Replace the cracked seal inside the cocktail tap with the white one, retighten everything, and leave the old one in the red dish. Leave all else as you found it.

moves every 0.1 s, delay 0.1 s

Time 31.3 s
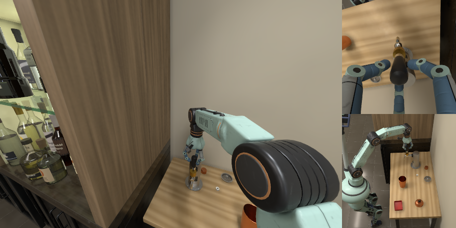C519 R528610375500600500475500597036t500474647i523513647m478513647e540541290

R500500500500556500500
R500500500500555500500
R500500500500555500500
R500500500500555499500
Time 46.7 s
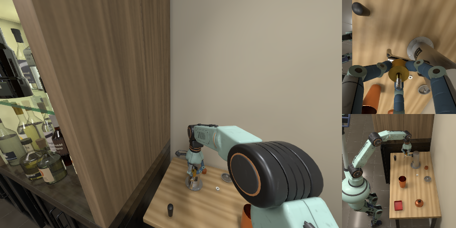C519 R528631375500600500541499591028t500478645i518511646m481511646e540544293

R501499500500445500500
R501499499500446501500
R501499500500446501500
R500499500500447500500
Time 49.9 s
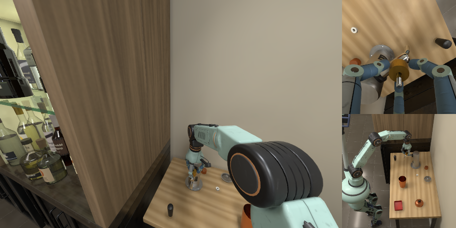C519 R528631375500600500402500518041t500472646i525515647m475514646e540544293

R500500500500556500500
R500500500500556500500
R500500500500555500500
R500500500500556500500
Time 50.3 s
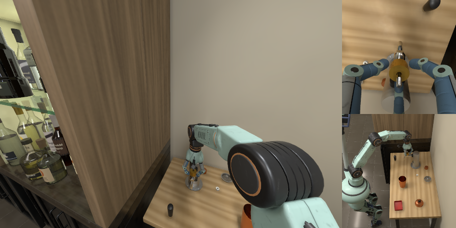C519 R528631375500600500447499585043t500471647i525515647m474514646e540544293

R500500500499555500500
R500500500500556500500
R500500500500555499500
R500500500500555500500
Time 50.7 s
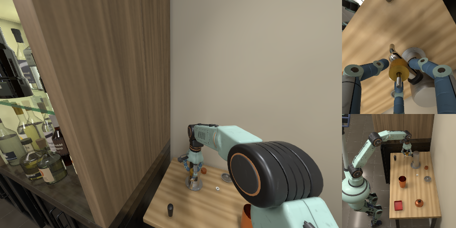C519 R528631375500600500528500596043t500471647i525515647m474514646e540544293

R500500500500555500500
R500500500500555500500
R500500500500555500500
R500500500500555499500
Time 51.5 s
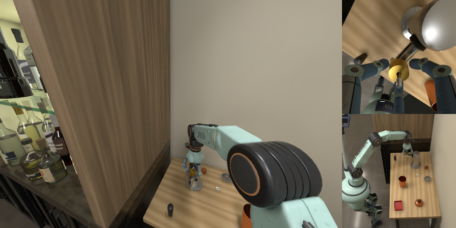C519 R528631375500600500593500463042t500471647i525515647m474514646e540544293

R500500500500554499500t500505500i496497500m504498500
R500500500500551499500t500504500i496498500
R499500500500543500500t500503501i497498501m502499501
Rt500502500i496498500m503498500
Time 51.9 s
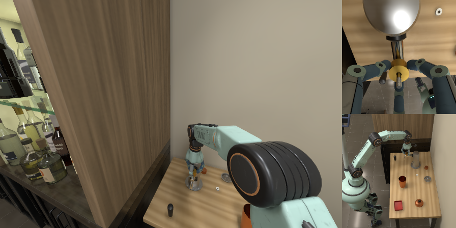C519 R528631375500600500544500410034t500475647i522512647m478513646e540544293

R500500499500497500500t500499500i500501500m504498500
R500500499500471500500t500504498i494498497m504497498
R500500500500454500500t500510496i487493494m511494495
R500500501500447500500t500516493i481488490m517491491
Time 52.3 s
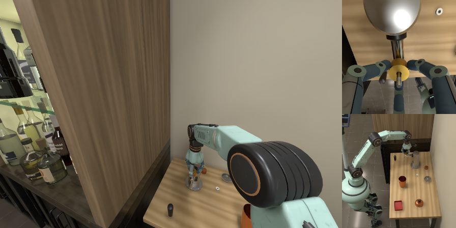C519 R528631375500600500571500430031t500476646i520513646m480511646e540544293

R500499500500445500500t500516493i482487490m517491491
R500499500500444501500t500515494
R500499500500444501500i483486490m517492491
R500499500500444500500
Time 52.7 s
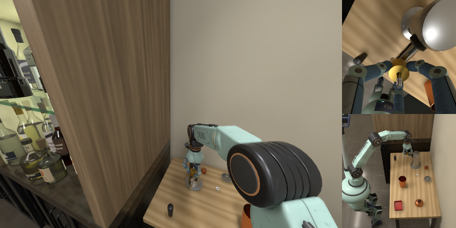C519 R528631375500600500600500505029t500477646i519513646m480511646e540544293

R500499500500445500500i484486490
R500499500500444501500
R500499500500444501500
R500499500500444500500
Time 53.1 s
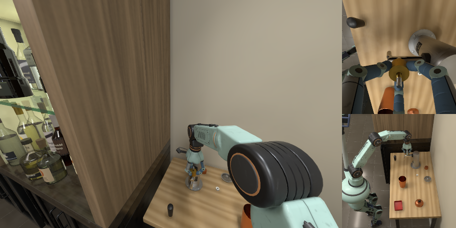C519 R528631375500600500563500577029t500477646i519512646m481511646e540544293

R499499500500444500500
R499499500500444500500
R500499500500445500500i484485491
R500499499500445500500
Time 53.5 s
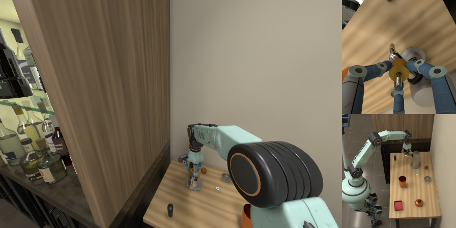C519 R528631375500600500485500599029t500477646i519512646m481511646e540544293

R499499499500445500500
R499499499499445500500
R500499499499445500500
R500499499500445500500
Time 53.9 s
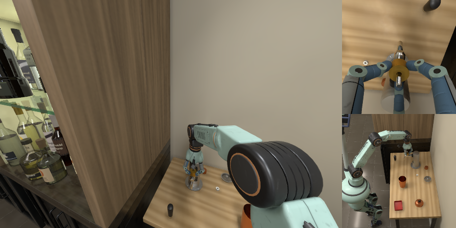C519 R528630375500600500417500556029t500477646i520512646m481511646e540544293

R500499499500444501500
R500499499500445500500i484484490
R500499499500444500500
R500499499500445500500
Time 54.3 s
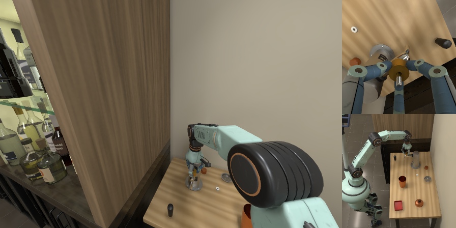C519 R528630375500600500403500476029t500477646i520511646m481511646e540544293

R501499499500444500500
R501499499500444500500
R501499499500445500500
R501499500500448500500
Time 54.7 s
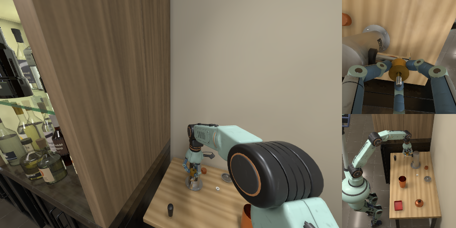C519 R528630375500600500453500412029t500477646i520511646m481511645e540544293

R501499500500456500500
R501499500500473500500
hold
hold
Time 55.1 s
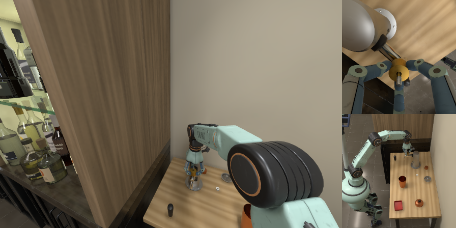C519 R528630375500600500494500400029t500477646i520511646m481511645e540544293

hold
R501499500500506500500t500508497i492492496m509496497
R501499500500514500500t500499500i499500500m501500500
R501499500500531500500t500498500i502501500m498501500
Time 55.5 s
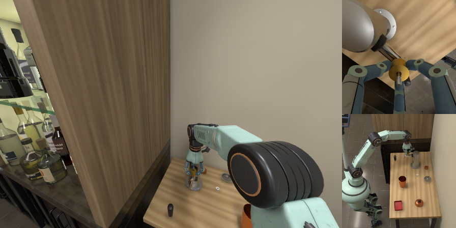C519 R528630375500600500484500401030t500476646i521511647m481512646e540544293

R501500500500547500500t500496500i503502500m496501500
R500500500500555500500t500496500i503503500m496501500
R500500500500555500500
R500500500500556500500i502502500
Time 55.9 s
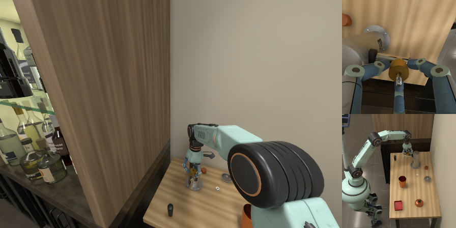C519 R528630375500600500420500439039t500472647i524513647m477514646e540544293

R500500500500555500500m499501500
R500500500500555500500m498501500
R500500500500556500500t500499500
R500501500500555500500
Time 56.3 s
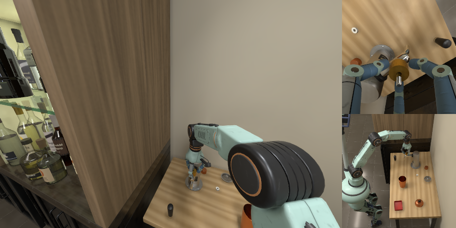C519 R528630375500600500402500519042t500471647i525514647m475515646e540544293

R500501500500554500500
R500500500499555500500
R500500500500555500500
R500500500500555500500
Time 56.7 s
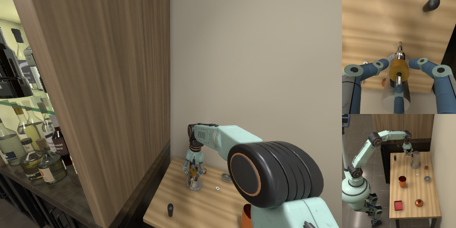C519 R528630375500600500447500585043t500470647i525514647m475515646e540544293

R500499500500555500500
R500500500500555500500
R500500500500555500500
R500500500500556500500
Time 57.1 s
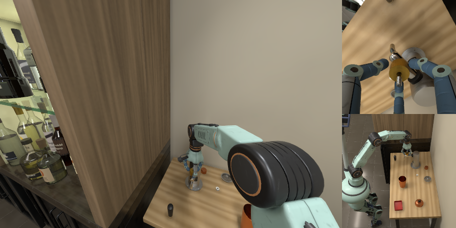C519 R528630375500600500527500596043t500470647i525514647m475515646e540544293

R500500500500555499500
R500500500500555499500
R500500500500556500500
R500500500500556500500
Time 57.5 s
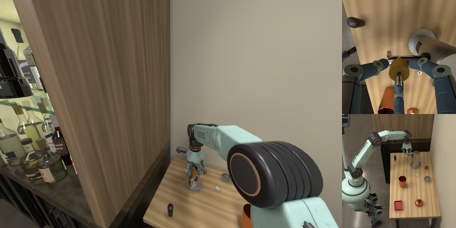C519 R528630375500600500590500545043t500470647i525514647m475515646e540544293

R500500500500556500500
R500500500500554500500
R500500500500555500500t500501500i499499500
R500500500500555499500t500505499i493496498m505497499
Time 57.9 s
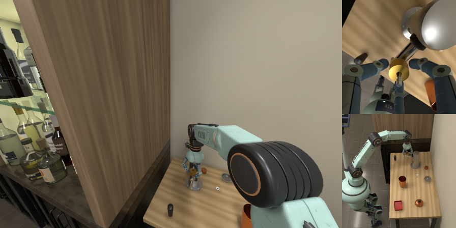C519 R528630375500600500593500463042t500470647i525514647m475515646e540544293

R500500500500554499500t500505500i495498500m504498500
R500500500500550500500t500505500i496498500
R500500500500543500500t500504501i501501501m503498501
Rt500499500m503498500
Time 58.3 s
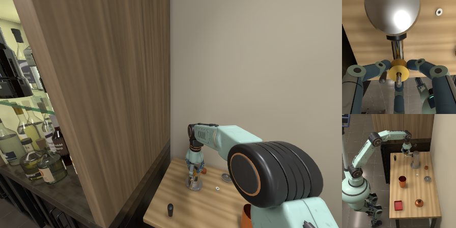C519 R528630375500600500543500410034t500475647i522512647m478513647e540544293

R499500500500497500500m504497500
R500500500500471500500t500504498i496497498m503498498
R500500500500453500500t500510497i489494496m509495496
R500500500500446500500t500512496i487492494m512494494
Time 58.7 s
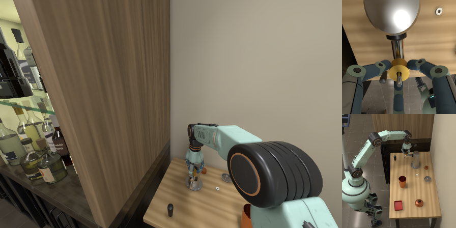C519 R528630375500600500571500430032t500476646i521513647m479510646e540544293

R500499500500446500500t500512496i485491494m514494494
R501499500500445500500t500513495i484489492m516493492
R501499500500444501500t500514494i483488491m518492491
R501499500500445501500t500515494i481487490m520491490
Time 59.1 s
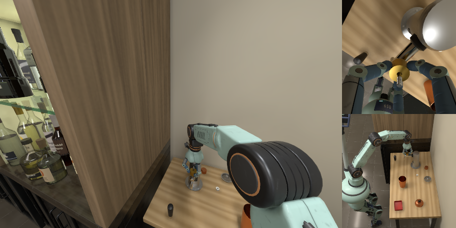C519 R528630375500600500600500505030t500477646i520513646m480510646e540544293

R500499500500444500500
R500499500500444500500m520492491
R500499500500445501500
R500499500500445501500
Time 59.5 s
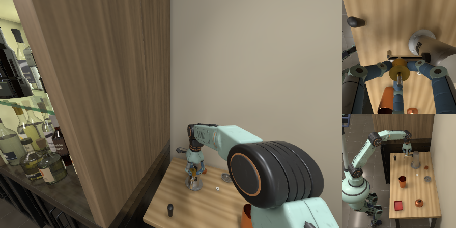C519 R528630375500600500564500577030t500478646i520514646m480510646e540544293

R500499500500444500500
R499499500500444500500
R499499500500444500500
R499499500500445500500t500515493i482486489m520493490
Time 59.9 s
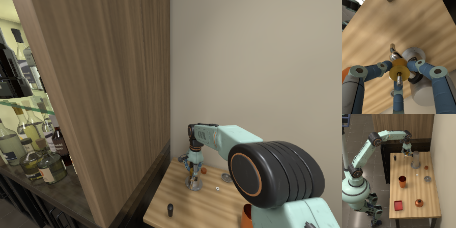C519 R528630375500600500485500599030t500478646i520514647m480510646e540544293

R499499500500445500500
R499499500500445500500
R499499500499445500500
R499499499499444500500
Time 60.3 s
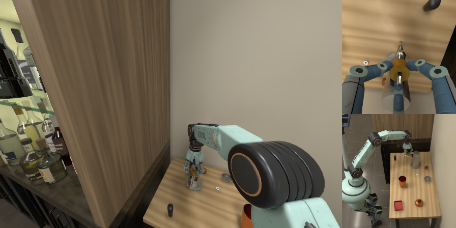C519 R528630375500600500417500555030t500478646i520513646m480510646e540544293

R499499499500445501500
R499499499500444501500
R499499499500444500500
R499499499500445500500
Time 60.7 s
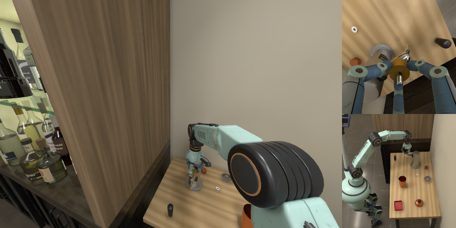C519 R528630376500600500403500475030t500478646i520513646m480510646e540544293

R500499498500446500500
R500499498500445500500m520494490
R500499499500445500500
R500499499499448500500
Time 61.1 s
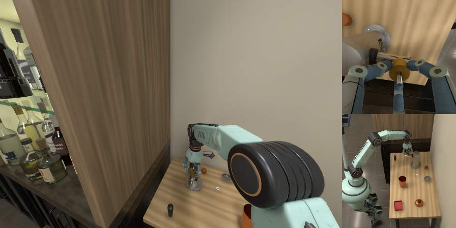C519 R528630376500600500453500412030t500478646i520513646m481511646e540544293

R501499499499456500500
R501499499500473500500
hold
hold
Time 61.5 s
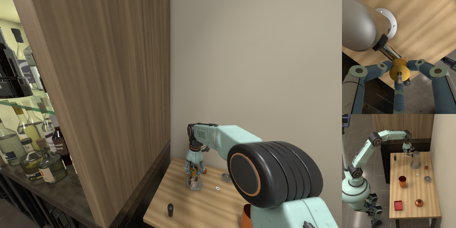C519 R528630376500600500494500400030t500478646i521513646m481511646e540544293

hold
R501499499500506500500t500508497i490493496m510496496
R501499499500514500500t500499500i499500500m500499500
R501499499500531500500t500498500i501501500m498501500
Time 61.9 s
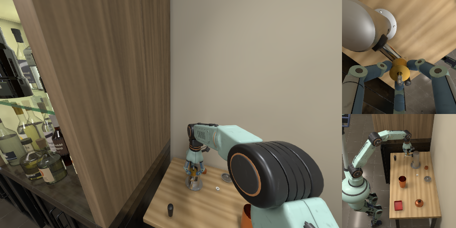C519 R528630375500600500485500401031t500477646i522512647m481512646e540544293

R501500499500547500500t500496500i503503500m496502500
R501500500500554500500t500496500i504503500m496502500
R500500500499555500500i503502500m497501500
R500500500499556500500m498501500
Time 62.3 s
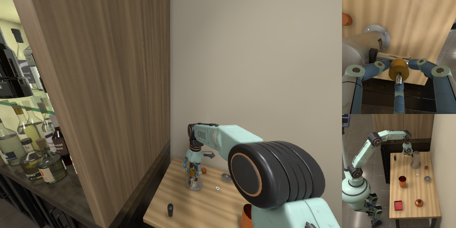C519 R528629375500600500421500439040t500472647i525515647m477514646e540544293

R500500500500555499500t500499500m498501500
R500500500500554499500t500499500
R500500500500554500500
R500500500500555500500
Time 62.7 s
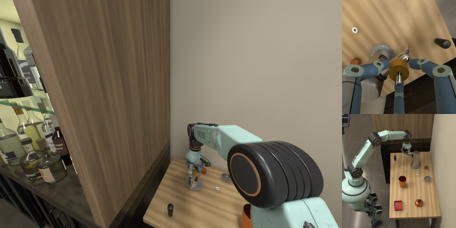C519 R528630375500600500401500516042t500471647i525515647m475515647e540544293

R500500500500556500500
R500500500500555500500
R500500500500555500500
R500500500500556500500
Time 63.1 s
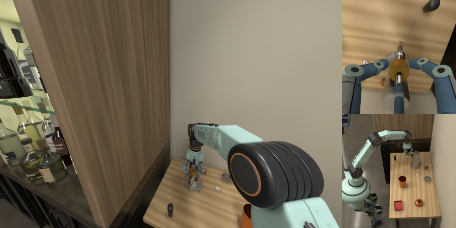C519 R528630375500600500446500584042t500471647i525515647m475515647e540544293

R500500500500555499500
R500500500500554499500
R500500500500555500500t500501500i499499500m501499500
R500500500500555500500t500506498i493495497m507496497
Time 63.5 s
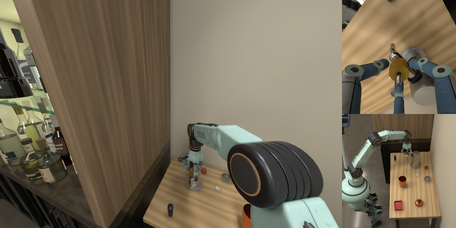C519 R528630375500600500526500597042t500471647i525515647m475515647e540544293

R500500500500554500500t500505500i496497500m504498500
R500500500500551500500t500504500i496498500m503498500
R500500500500543500500t500503501i502502501m497501501
Rt500504500
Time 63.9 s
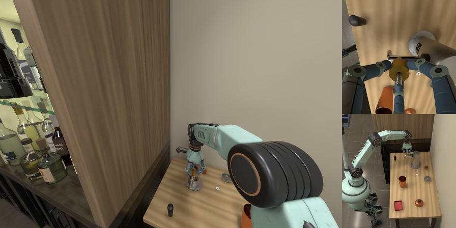C519 R528630375500600500585501553034t500476647i522512647m478513646e540544293

R500500500500497500500t500505498i493496497m506496498
R500500500500471500500t500512494i482490492m517490493
R501500500500453500500t500518491i475485486m525486487
R501500500500447500500t500517492i479487488m522489489
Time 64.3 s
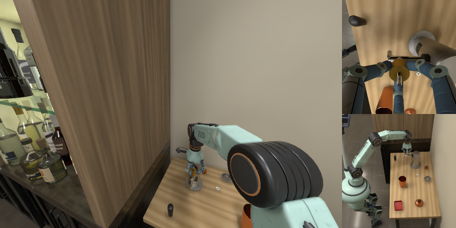C519 R528630375500600500562500579029t500478646i519512646m479511645e540544293

R500499500500446500500t500518491i477486487m523488487
R500499500500445500500t500519490i476485486m524488486
R500499500500444501500
R500499500500445501500
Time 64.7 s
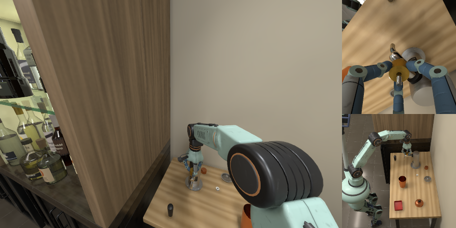C519 R528630375500600500484500599029t500478646i519512645m480510645e540544293

R500499500500445500500i477485486
R500499500500445500500
R500499500500445500500
R500499500500445500500
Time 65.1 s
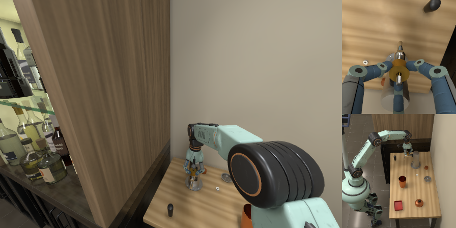C519 R528630375500600500416500555029t500478645i519512646m480510645e540544293

R500499500500444500500
R500499500500444500500
R500500500499446500500
R500500500499444500500i477484485
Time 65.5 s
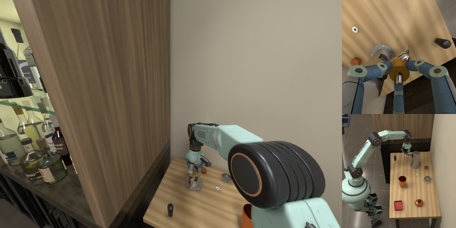C519 R528629375500600500403500475029t500478645i519511646m480511645e540544293

R499499500500445501500
R500498499500446501500
R500498499500446500500
R500499500500449500500
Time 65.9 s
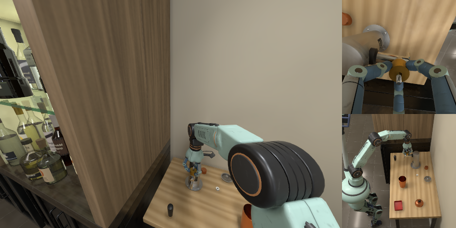C519 R528629375500600500453500412029t500478645i520511646m480511645e540544293

R500499500500456500500
R500499500500474500500
R500499500500491500500
hold
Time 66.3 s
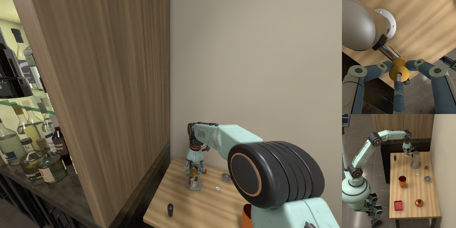C519 R528629375500600500494500400029t500478645i520511646m480511645e540544293

hold
R500493500
R500485500
R500479500
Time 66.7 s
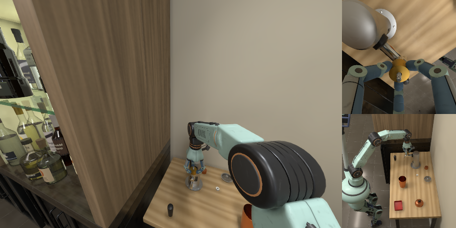C519 R528625375500600500493500400029t500478645i520511646m480511645e540543292

R500476500
R500475500
R500475499501501500500
R504479494506504501500
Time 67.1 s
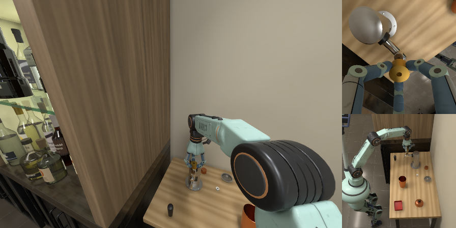C519 R528615375500600500493501400029t500478645i520511646m480511645e540541290

R510483487512508502500t500519491i477484485m524486486
R518497478518513504500
R522514471522517506500
R524528466522522507500
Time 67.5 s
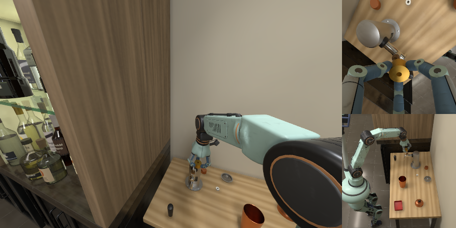C519 R535614368497597526474524407029t500478646i520510646m480510645e545528269

R523538465518526509500
R522545469510527510500
R519548473501526509500
R516551478492527509500
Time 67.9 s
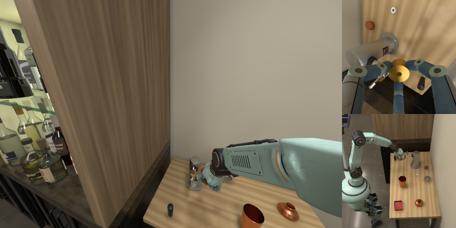C519 R544632355498591542437532429029t500478646i520510646m480510645e547523259

R513552482485527508500
R511554486479525506500
R509554490476521504500
R506552493478516502500
